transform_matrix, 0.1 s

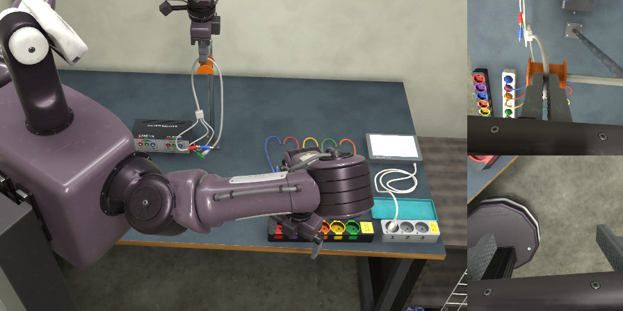R 385 -338 181, 0 0 -100, 0 -100 0, 110. L 575 80 441, 0 0 -100, 84 55 0, 5. Base. Camera -301 -648 1297, 55 39 -74, 59 -81 0
right matrix: 1.000 0.000 -0.002 0.385 0.000 -1.000 0.002 -0.338 -0.002 -0.002 -1.000 0.181; gripper: 0.110
left matrix: -0.547 0.837 0.004 0.575 0.837 0.547 0.002 0.080 0.000 0.004 -1.000 0.441; gripper: 0.005
base: 0.000 0.000 0.000

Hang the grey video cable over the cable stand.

right matrix: 1.000 0.000 -0.002 0.385 0.000 -1.000 0.001 -0.338 -0.002 -0.001 -1.000 0.181
left matrix: -0.547 0.837 0.006 0.578 0.837 0.547 0.002 0.082 -0.002 0.006 -1.000 0.430; gripper: 0.000
